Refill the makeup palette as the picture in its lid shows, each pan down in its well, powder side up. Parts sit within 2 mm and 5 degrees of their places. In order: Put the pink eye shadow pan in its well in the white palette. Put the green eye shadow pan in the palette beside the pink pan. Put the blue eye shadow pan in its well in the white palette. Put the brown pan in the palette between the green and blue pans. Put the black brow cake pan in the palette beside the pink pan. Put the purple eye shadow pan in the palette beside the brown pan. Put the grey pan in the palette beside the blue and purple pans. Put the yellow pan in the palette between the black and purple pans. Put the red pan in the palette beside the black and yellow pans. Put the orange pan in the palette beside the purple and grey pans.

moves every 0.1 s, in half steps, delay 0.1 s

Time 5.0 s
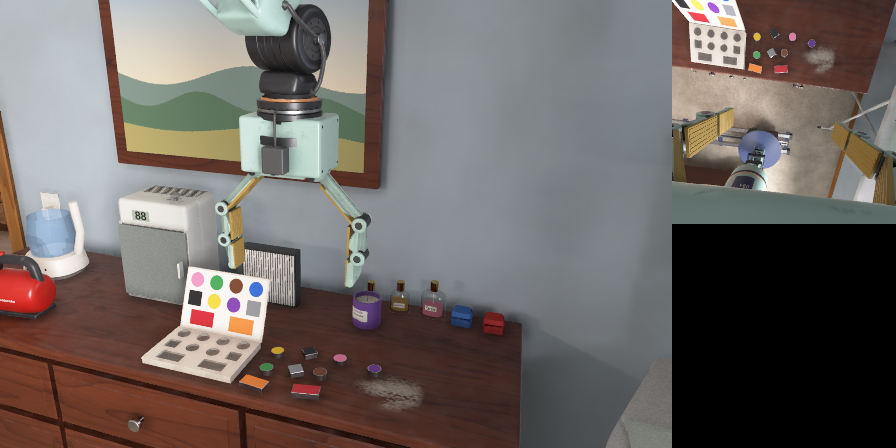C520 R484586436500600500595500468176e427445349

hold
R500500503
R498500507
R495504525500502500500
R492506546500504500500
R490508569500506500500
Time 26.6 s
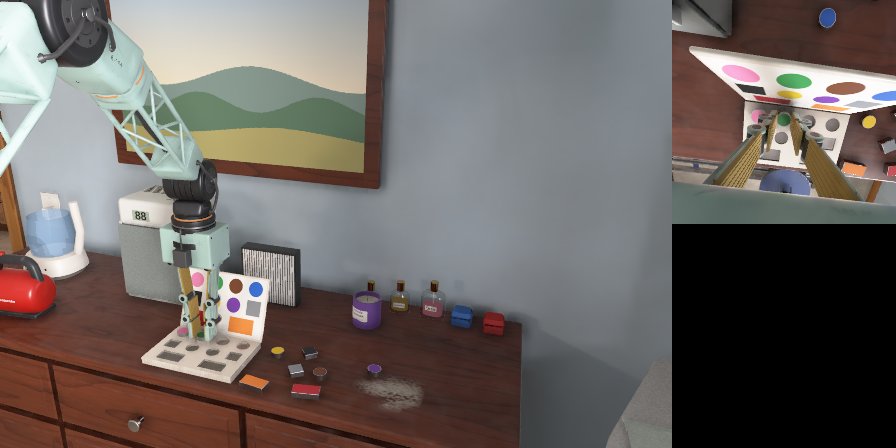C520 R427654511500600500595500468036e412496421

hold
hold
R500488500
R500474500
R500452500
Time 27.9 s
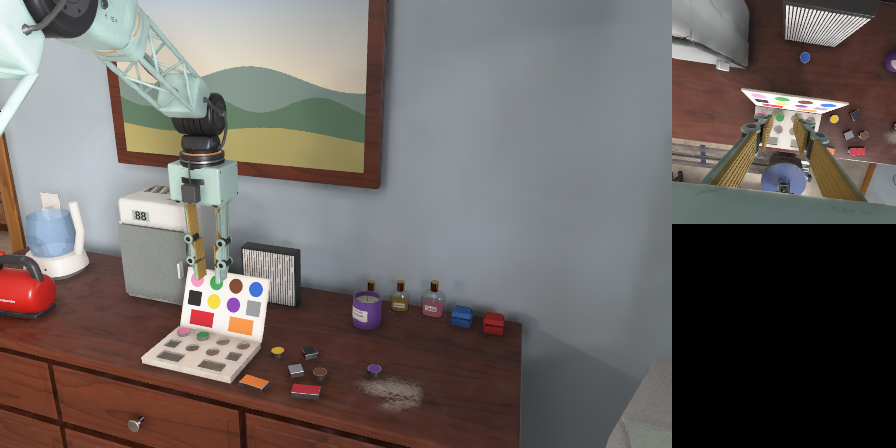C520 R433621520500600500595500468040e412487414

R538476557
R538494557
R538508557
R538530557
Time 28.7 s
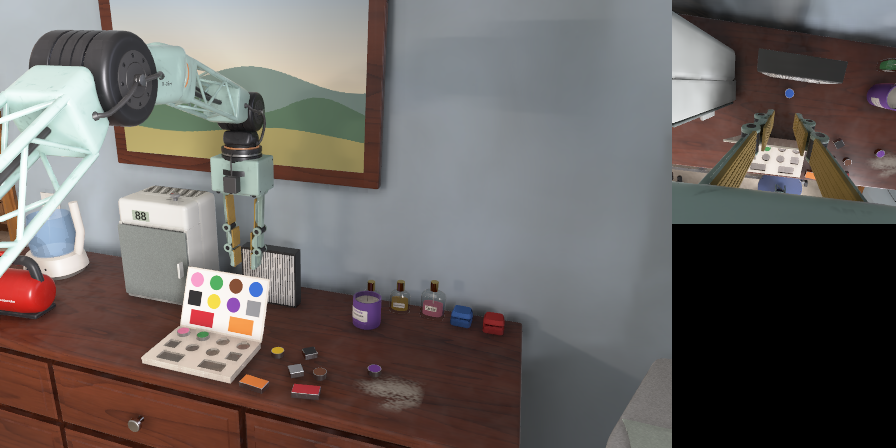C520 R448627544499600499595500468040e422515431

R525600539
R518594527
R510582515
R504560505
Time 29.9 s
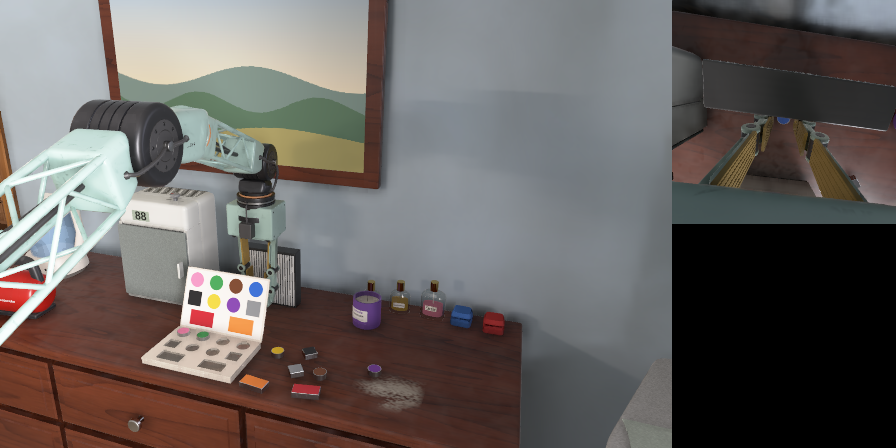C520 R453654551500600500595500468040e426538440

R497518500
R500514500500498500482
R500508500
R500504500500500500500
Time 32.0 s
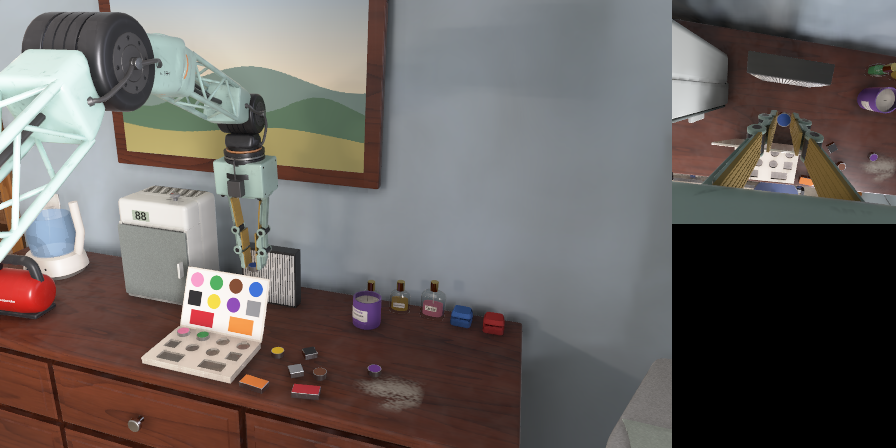C520 R452621538504600505595497469026e421503424

R494454434502500493500
R494476434502500493500
R494494434500500494500
R497522434500500494500
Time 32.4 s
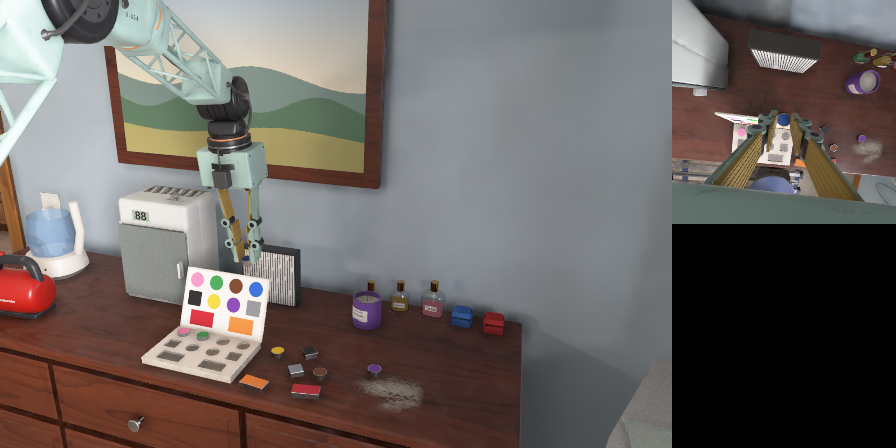C520 R450615524509599508595494469026e417485411

R499544433500500494500
R499564433500500494500
R498578436500500494500
R500590445
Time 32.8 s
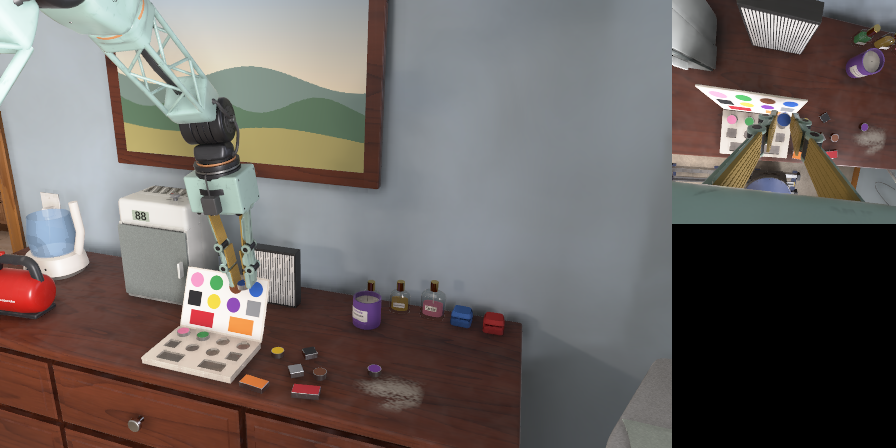C520 R450625512513599510594491469026e416480406

R502592456
R502586472
R501576486
R500558494
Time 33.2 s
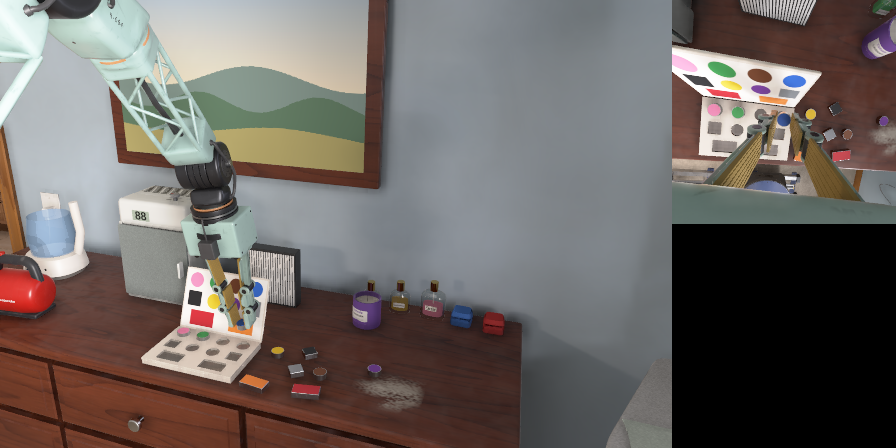C520 R450646503514599510594490469026e418484410

R499538498
R500516500
R500504500
hold
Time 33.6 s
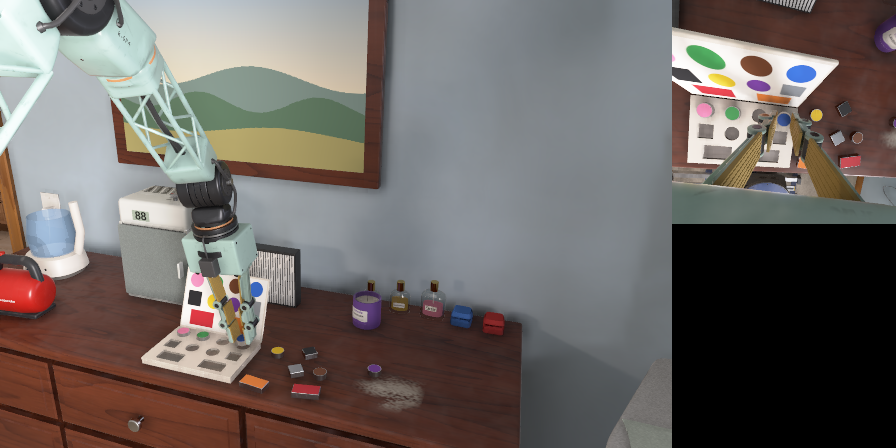C520 R450651503514599510594490469026e418487412

hold
R500506500
R499512498
R499510498
R497504497498500501500
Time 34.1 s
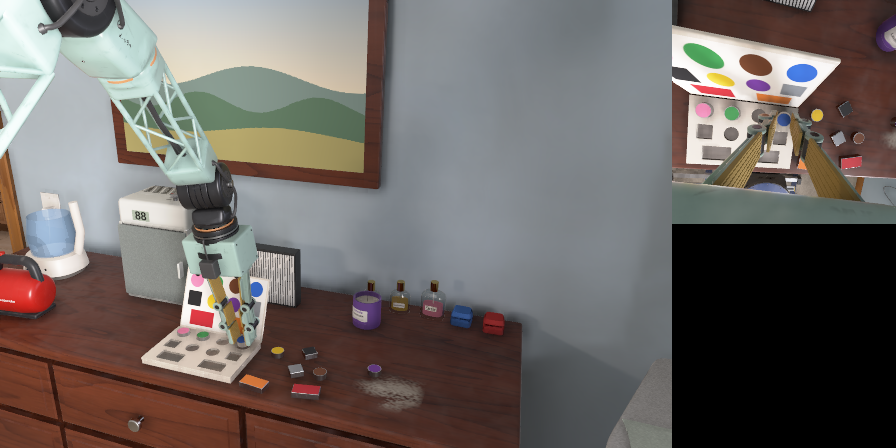C520 R450653503514599509594490469026e418487412

R499502498494500508500
R501506502489500515500
R507508505487500519500
R507506505490502519500
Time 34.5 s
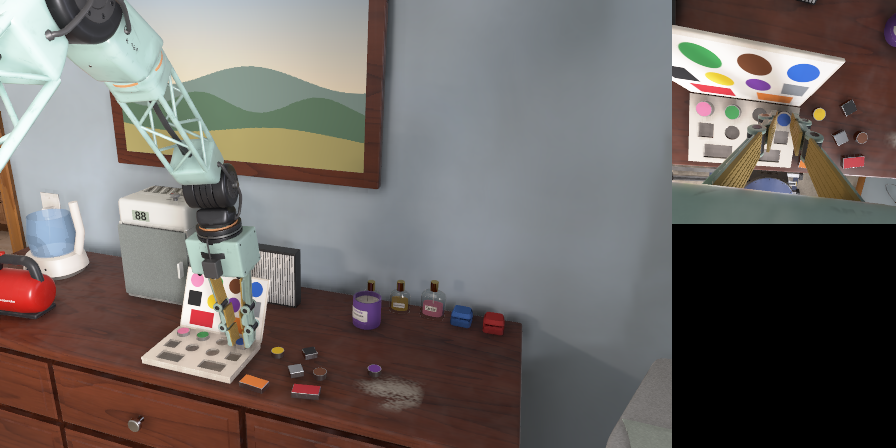C520 R450653503509599505595493469026e420490414

R503504503495500512500
hold
hold
R500500500500502500510
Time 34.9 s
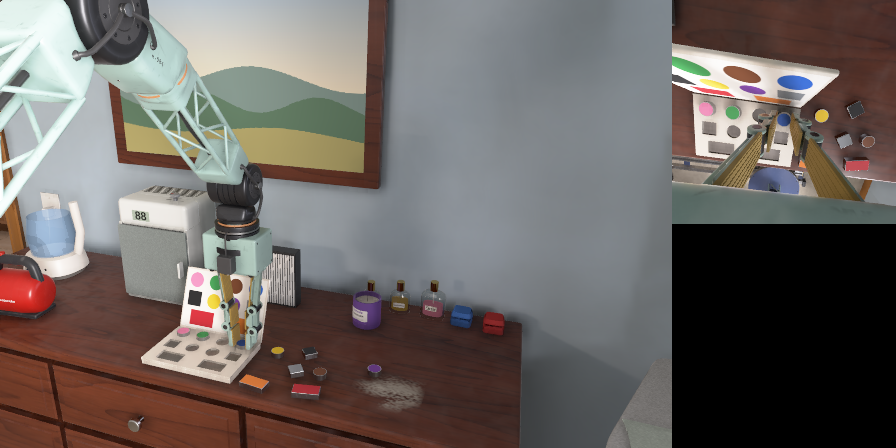C520 R451654503500600500595500469026e425494416

hold
R500500500500500500500
R500500500
hold
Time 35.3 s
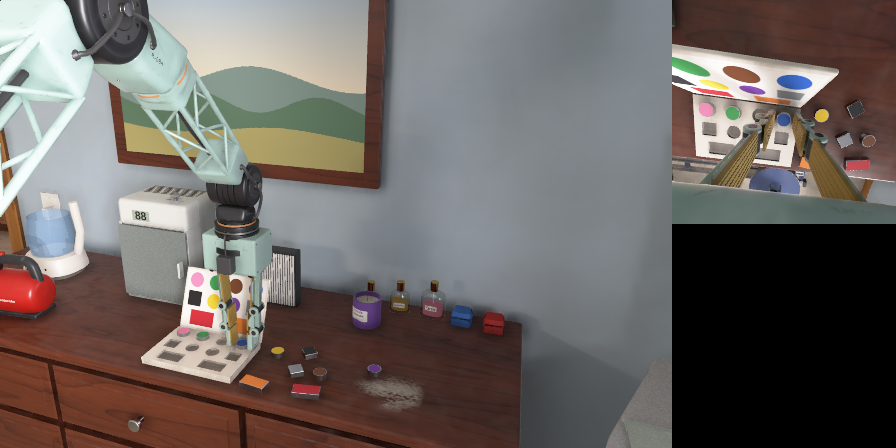C520 R451654503500600500595500468037e425494416

hold
R500496500
R502490499
R505484496
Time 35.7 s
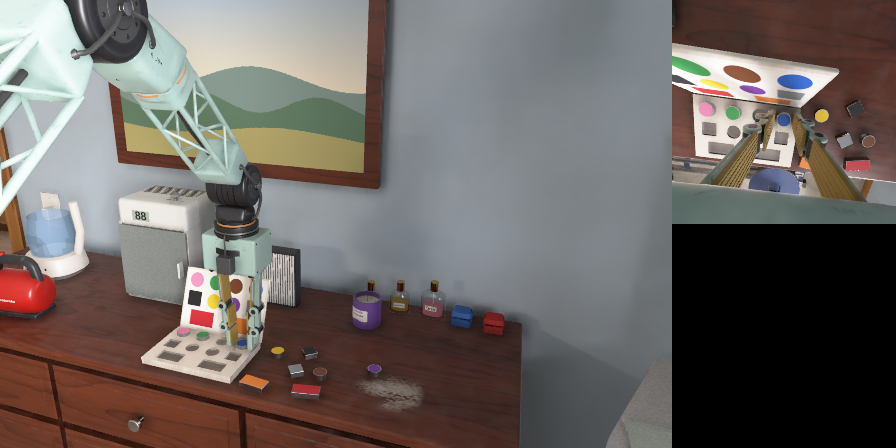C520 R451654503500600500595500469037e425494416

R512480492500500500497
R530480485
R549482477
R569488467
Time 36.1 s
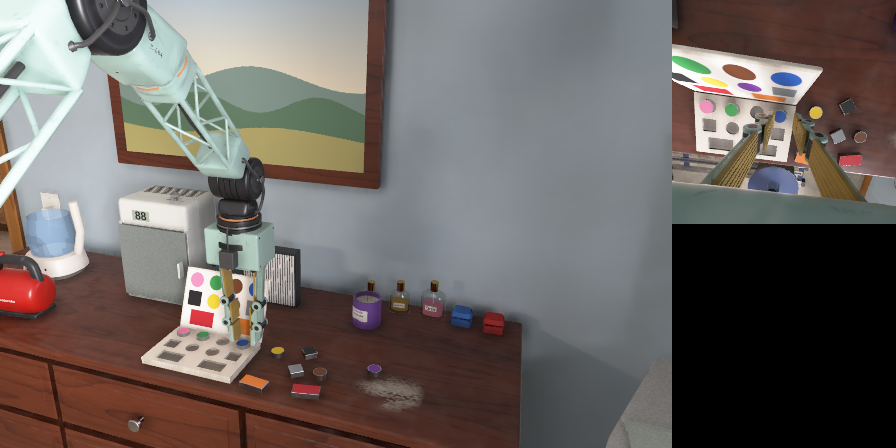C520 R455650501500600500595500469034e428491412

R584494460
R590498458
R589500456
R587500458
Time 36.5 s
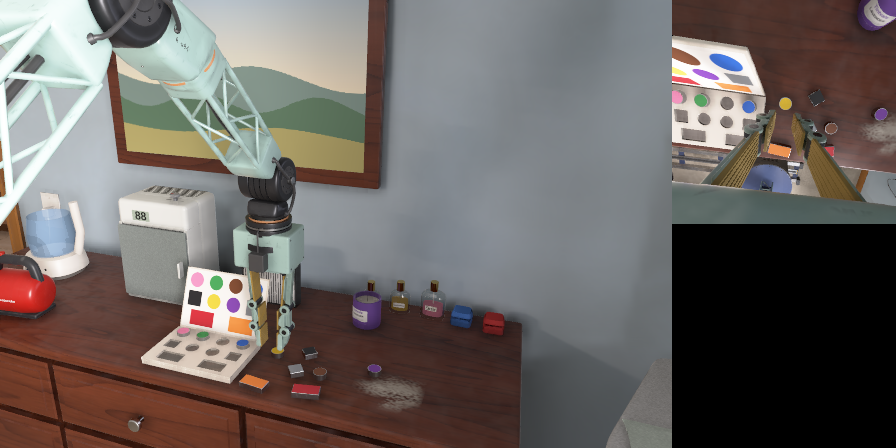C520 R470649494500600501595501469034e436489408

R586502459
R574506464
R559510471
R537512482
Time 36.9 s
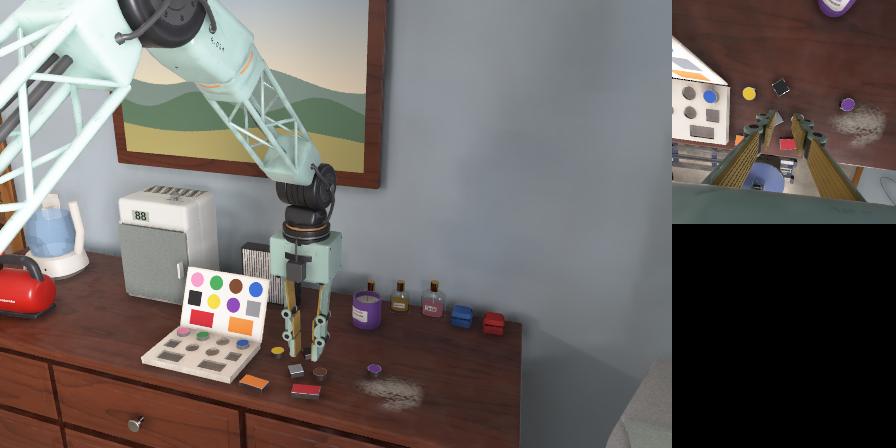C520 R488649485499600501595501469034e447489404

R521514490
R507514496
R502514499
R497512500
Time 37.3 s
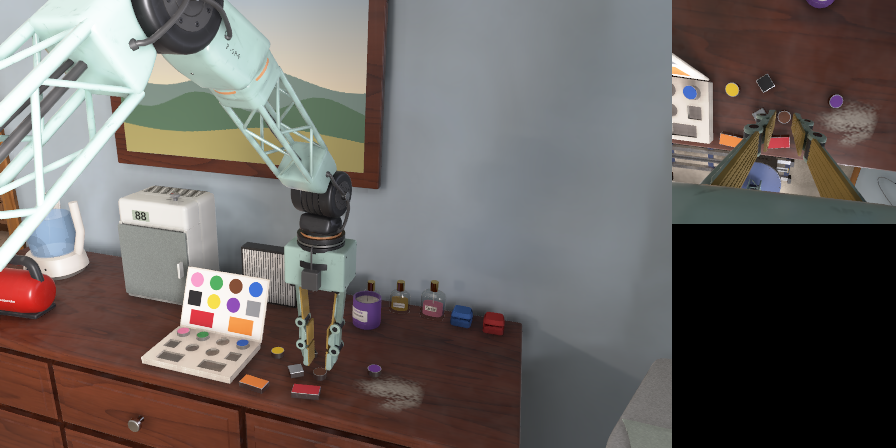C520 R493652482499600500595501469034e450491403

R498508501
hold
hold
hold
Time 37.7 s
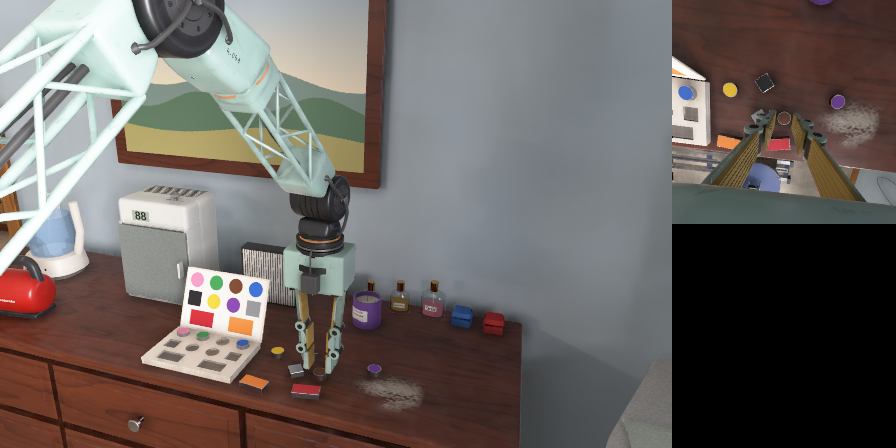C520 R493654482500600500595500469034e450492404

R502508499
R502518499
R502520499
R500512500500500500488
R499504498
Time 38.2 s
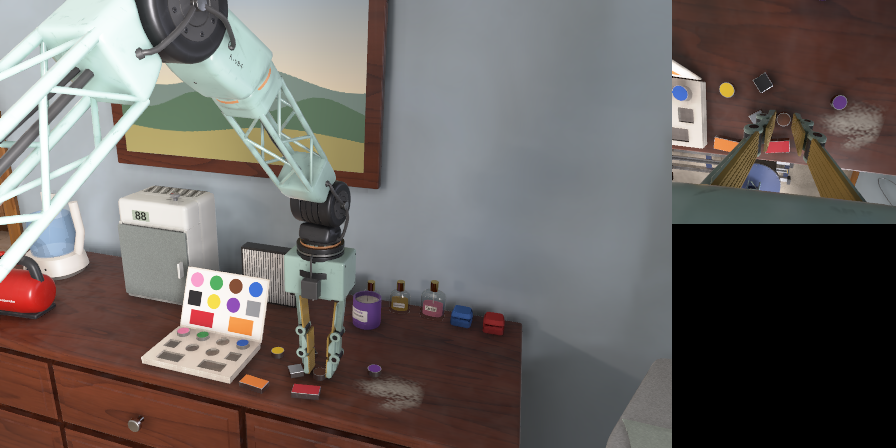C520 R493657482500600500595500469034e451493405

R500504500
R500502500
hold
hold
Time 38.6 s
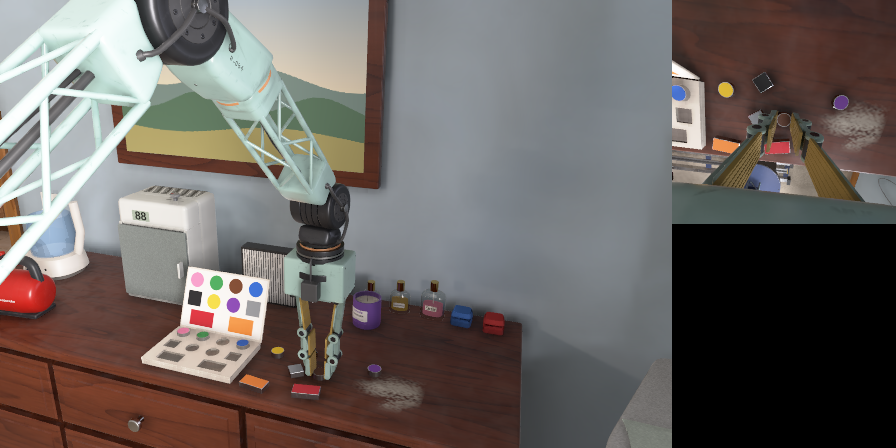C520 R493657482500600500595500469027e451494405

R500502500500500500492
hold
hold
R500494500
R498484501
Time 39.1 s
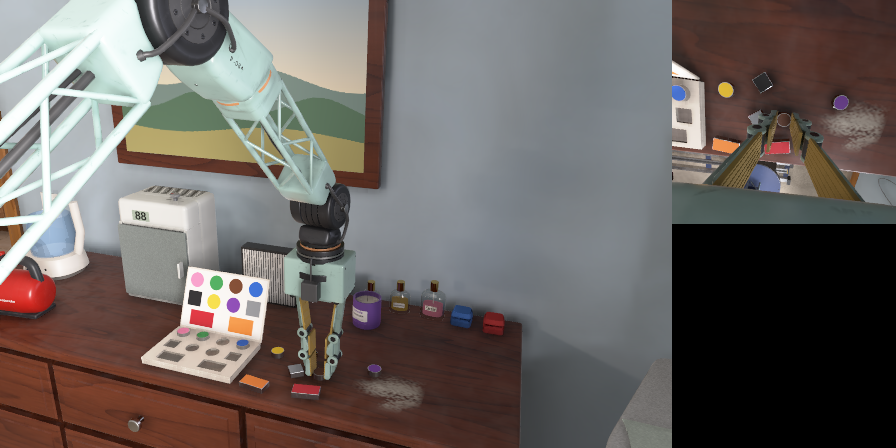C520 R493657482500600500595500469026e451493405

R494470502
R488462505
R469462513502500496500
R447468524503500495500
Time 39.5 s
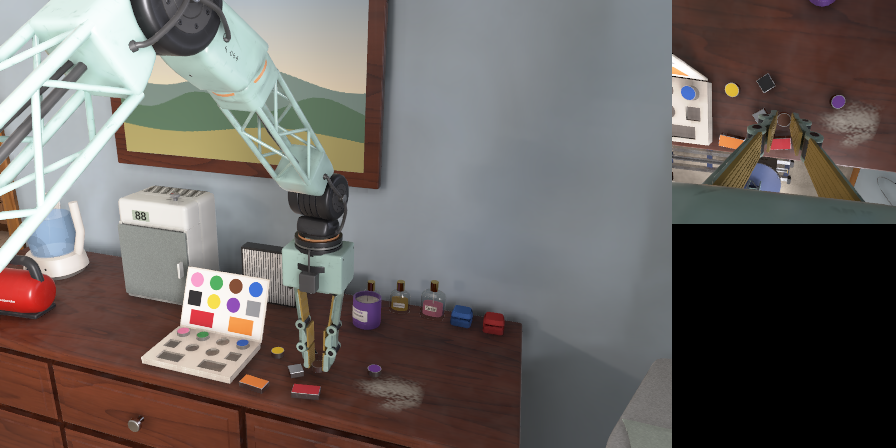C520 R492651483500600501595500469026e448489403

R423478533504500492500
R413490537504500492500
R406498540505500493500
R404498542508498494500
